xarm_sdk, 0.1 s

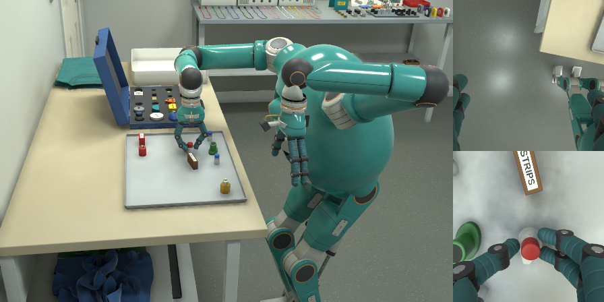R 444 -68 34, 0 1 -100, 99 -16 0, 19, tips 0 -18 145, 12 18 147, -12 18 146. L 325 425 211, 1 0 -100, 0 -100 0, 126, tips 0 75 145, 12 -74 147, -12 -74 147. Base. Camera 825 1433 827, -28 -84 -46, -95 30 4
right.set_servo_cartesian([444.4, -68.2, 33.6, 180.0, -0.4, 80.9])
right.set_gripper_position(126)
right.move_thumb(0.0, -18.0, 145.2)
right.move_index(11.5, 18.1, 146.6)
right.move_middle(-11.5, 17.5, 146.5)
left.set_servo_cartesian([325.2, 424.9, 211.4, -180.0, -0.4, 0.1])
left.set_gripper_position(850)
left.move_thumb(0.0, 75.1, 145.4)
left.move_index(11.5, -74.1, 146.5)
left.move_middle(-11.5, -74.1, 146.5)
base.move(0.0, 0.0, 0.0)

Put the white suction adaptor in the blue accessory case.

right.set_servo_cartesian([444.4, -75.8, 58.1, 179.9, -0.4, 80.2])
right.set_gripper_position(28)
right.move_thumb(0.0, -10.0, 142.5)
right.move_index(11.5, 11.8, 144.8)
right.move_middle(-11.5, 11.6, 144.5)
left.set_servo_cartesian([325.4, 425.0, 211.4, -180.0, -0.4, 0.1])
